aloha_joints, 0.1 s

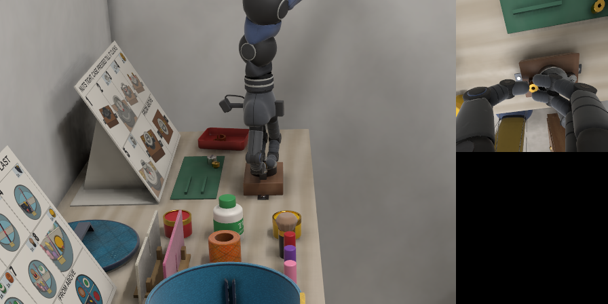R joints 121 40 -133 112 -62 14 -108, 719 -285 854, -1 0 -100, -10 -99 0, 4, tips 0 -16 158, 15 10 159, -15 11 159. Torso joints 585. Base. Camera 496 1182 1459, 19 -92 -36, -98 -18 -5
[2.119, 0.704, -2.327, 1.949, -1.078, 0.245, -1.888, 0.03, 0.000, -0.016, 0.158, 0.015, 0.010, 0.159, -0.015, 0.011, 0.159, 0.585, 0.000, 0.000, 0.000]

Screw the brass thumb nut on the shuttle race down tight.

[2.093, 0.724, -2.282, 1.944, -1.115, 0.236, -1.483, 0.00, 0.000, -0.010, 0.155, 0.015, 0.007, 0.158, -0.015, 0.007, 0.157, 0.585, 0.000, 0.000, 0.000]
